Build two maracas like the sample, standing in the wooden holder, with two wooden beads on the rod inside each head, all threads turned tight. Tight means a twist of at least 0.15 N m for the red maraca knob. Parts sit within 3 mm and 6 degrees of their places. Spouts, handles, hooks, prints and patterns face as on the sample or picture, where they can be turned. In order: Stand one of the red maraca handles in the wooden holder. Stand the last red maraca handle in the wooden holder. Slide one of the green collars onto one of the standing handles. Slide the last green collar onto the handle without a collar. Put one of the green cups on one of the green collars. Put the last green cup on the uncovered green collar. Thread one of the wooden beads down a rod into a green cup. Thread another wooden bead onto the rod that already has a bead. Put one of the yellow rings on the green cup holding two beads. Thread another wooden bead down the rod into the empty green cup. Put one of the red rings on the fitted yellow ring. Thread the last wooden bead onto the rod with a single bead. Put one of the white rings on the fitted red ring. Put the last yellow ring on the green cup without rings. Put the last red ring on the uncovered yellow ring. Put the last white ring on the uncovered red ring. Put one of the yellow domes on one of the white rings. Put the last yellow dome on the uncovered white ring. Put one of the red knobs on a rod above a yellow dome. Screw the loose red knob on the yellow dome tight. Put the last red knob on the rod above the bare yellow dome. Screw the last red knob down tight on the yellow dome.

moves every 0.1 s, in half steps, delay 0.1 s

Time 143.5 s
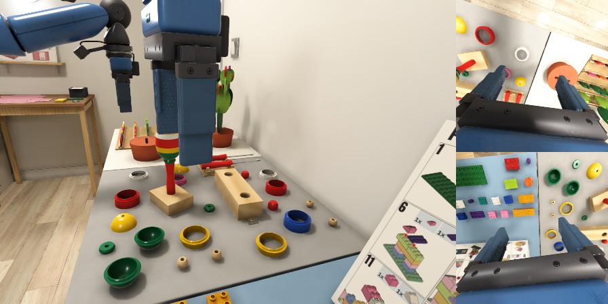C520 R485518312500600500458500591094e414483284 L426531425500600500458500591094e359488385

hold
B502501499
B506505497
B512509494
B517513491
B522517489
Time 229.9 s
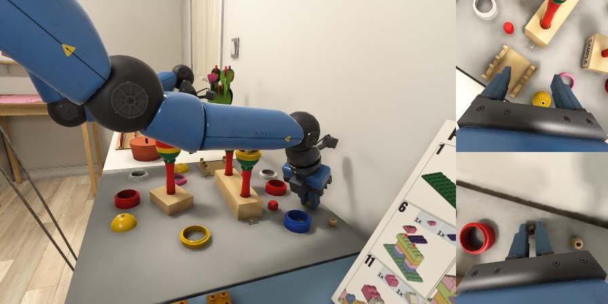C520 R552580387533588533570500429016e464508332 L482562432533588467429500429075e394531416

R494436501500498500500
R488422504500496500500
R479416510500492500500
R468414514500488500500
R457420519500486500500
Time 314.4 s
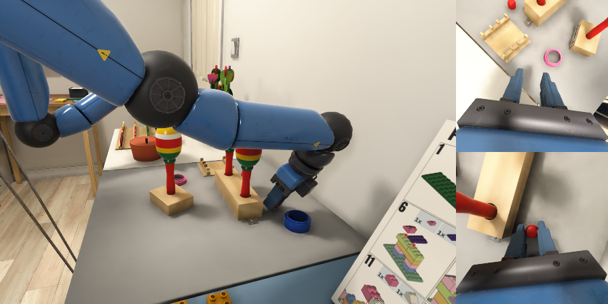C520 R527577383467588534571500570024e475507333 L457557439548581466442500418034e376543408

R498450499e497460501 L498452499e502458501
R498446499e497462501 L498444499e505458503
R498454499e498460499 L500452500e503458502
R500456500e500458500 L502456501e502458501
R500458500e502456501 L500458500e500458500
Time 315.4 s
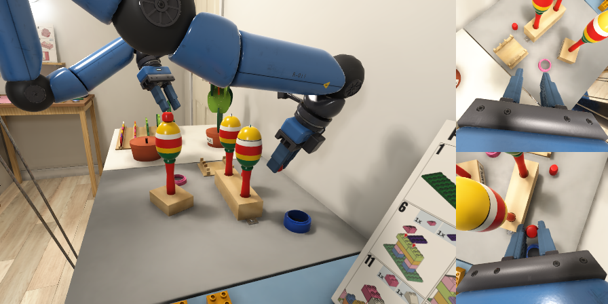C520 R527552383467588534571500570024e475484332 L457532439548581466442500418034e377520408

R500464500e503456502 L500464500e498460499
R500476500e505456503 L500476500e496464495
hold
hold
hold
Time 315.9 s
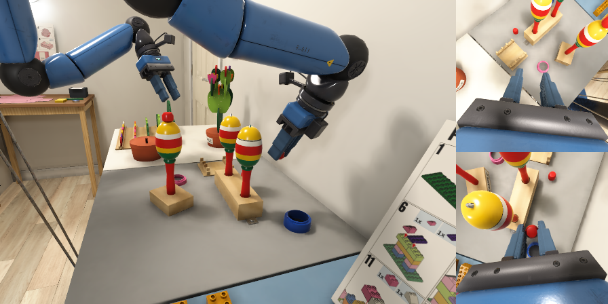C520 R527546383467588534571500570024e475473333 L457526439548581466442500418034e376510408

hold
hold
R499482502495492497500 L511510491498500499500
R497464505491480492500 L525524481496498495512
R496460509489462488500 L541540470490496486500
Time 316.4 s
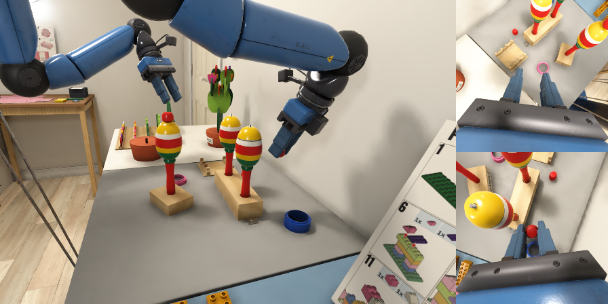C520 R527544383467590530568500574024e475474333 L459527438549580465442500418034e376510408

R497464515490446486500 L552552460485494475500
R496470519493436485500 L560558456481490467500
R495476521495432487500 L562560453478490465500
R494478523497430486500 L562558453477490462500
R495480525497428486500 L562558453479490461500
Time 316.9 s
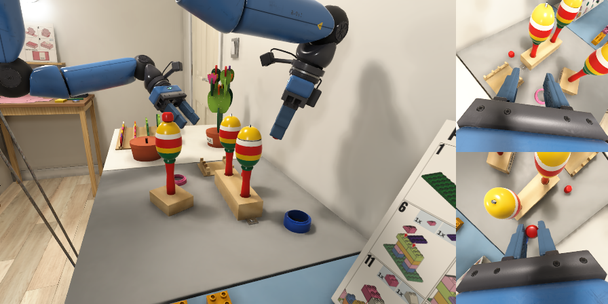C520 R526535388470595506518500598024e476466343 L474542426569558457448500415046e370510403

R493484527499426487500 L561558455480490462500
R494484530502426490500 L560558456482488463500
R491486530503424492500 L561556457484490467500
R491486530502424494500 L563552458487492474500
R488488528502422497500 L561536465493494483500
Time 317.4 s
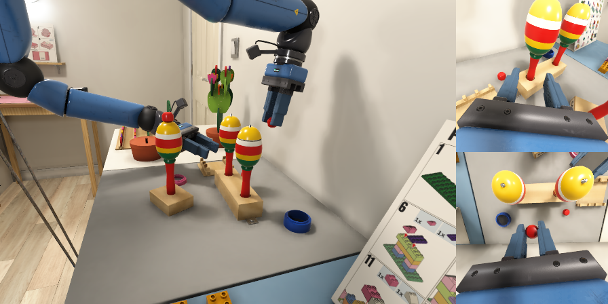C520 R524531395481598491455500590024e472462353 L489557414586527456455500411046e373510406

R485486526501422498500 L558520469
R481486524499422502500 L549508475
R478486521496422502500 L537502482500500500500
R475486519494424501500 L518500491
R471486517492424502500 L505498496
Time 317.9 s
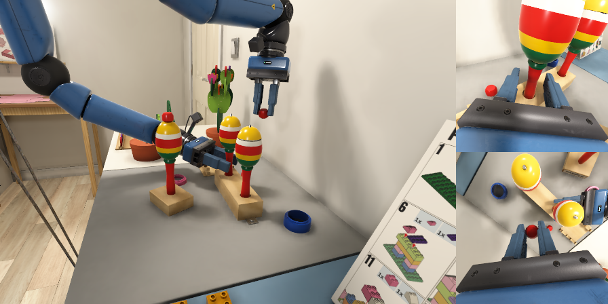C520 R519527403494598480404500528024e466463359 L504563406589519458457500410046e387510410

R472486512489426502500
R470488508488428499500
R469488506488428496500
R471488504486428495500
R471490504486430493500
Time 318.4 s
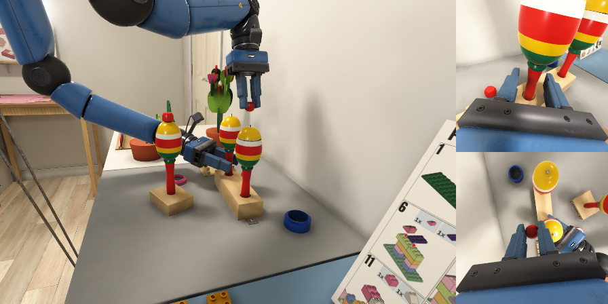C520 R511524406513595472409501459024e455473360 L504563406589519458457500410046e387510410

R466492503487434491500
R463494504486446488500
R463496504488460489500
R473508503491476492500
R487520501
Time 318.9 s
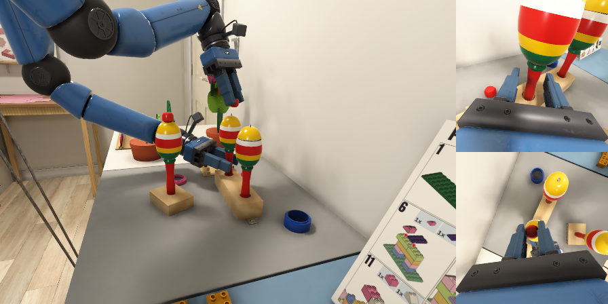C520 R502522407536589473441500420024e441486356 L504562406589519458457500410046e387510410

R497516501498498499500
L502500501
hold
hold
hold
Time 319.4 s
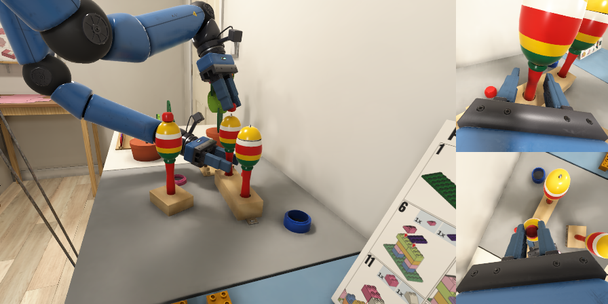C520 R501525407538588473442500418024e439488356 L504563406589519458457500410046e387510410

hold
R502502501
R503504502
R502506501
R500506500
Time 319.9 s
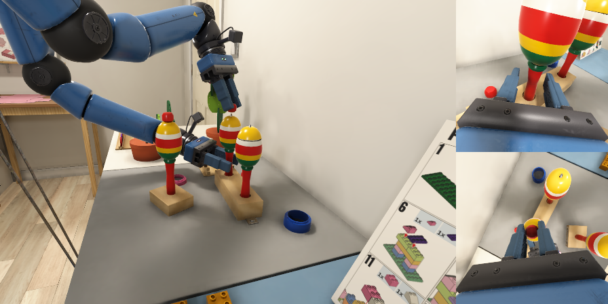C520 R502525407538588473442500418024e439488356 L504563406589519458457500410046e387510410

R498508499
R499508502 L498498499500500500460
R499506502 L498500499500500500460
R500504500 L500500500500500500460
hold
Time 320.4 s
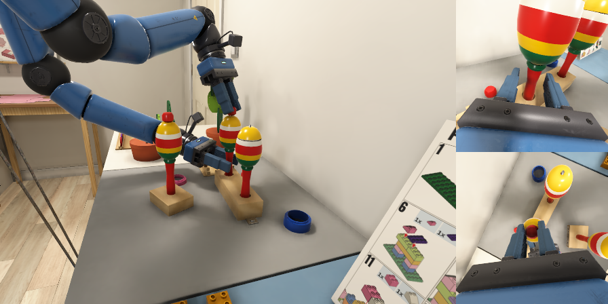C520 R502528408538588473442500418024e439488356 L504563406589519458457500410046e387510410

L500500500500500500460
L500500500500500500472
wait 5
R500502500500500500514
hold
hold
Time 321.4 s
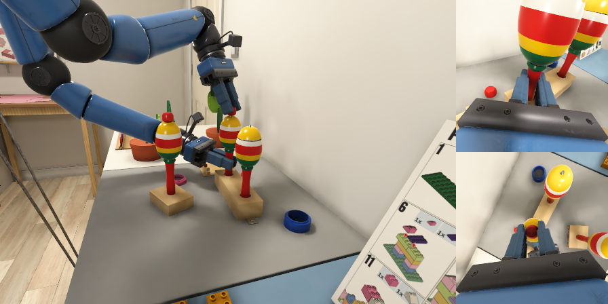C520 R502528408538588473442500418024e439488356 L504562406589519458457500410018e387510410

hold
hold
hold
R500500500503498502500
R498500499508494510500
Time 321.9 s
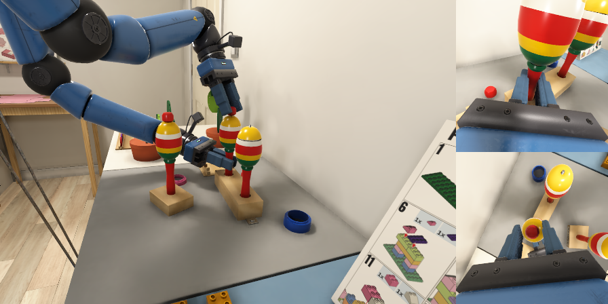C520 R502528408538588473442500418038e439488356 L504562406589519458457500410018e387510410

R498500499512488518500
R500500500516480526500
R499500502517472531500
R496500502517468536500
R494500501514464536500
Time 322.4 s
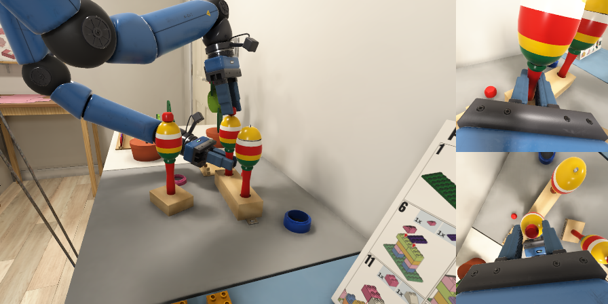C520 R501528408523597488455500410038e442489351 L504562406589519458457500410018e387510410

R494498501510458534500
R496498502505448525500
R499498502502436511500
R498500499501438503500
R498500499500452500500
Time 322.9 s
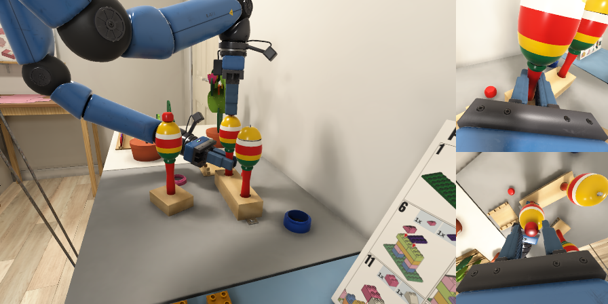C520 R500528408500600500507500400038e449487350 L504562406589519458457500410018e387510410

R500500500500470500462
R500500500500486500500
hold
hold
hold
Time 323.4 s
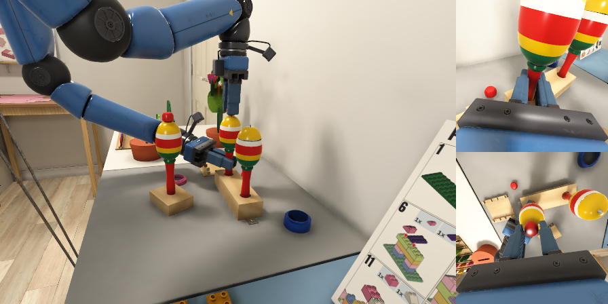C520 R500528408500600500526500403024e449487350 L504562406589519458457500410018e387510410

hold
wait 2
R500500500500550500500
R500500500500600500500
R500500500500616500500
R501500498498618499500
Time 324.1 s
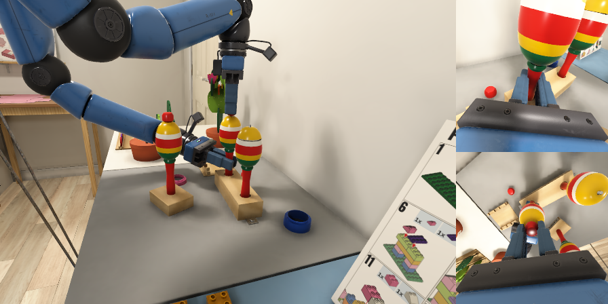C520 R500528408500600500489500401024e449487350 L504562406589519458457500410018e387510410

R501500498498618499500
R500500500500618500500
R498500499500618500500
R498500499500616500500
R498500499499616502500
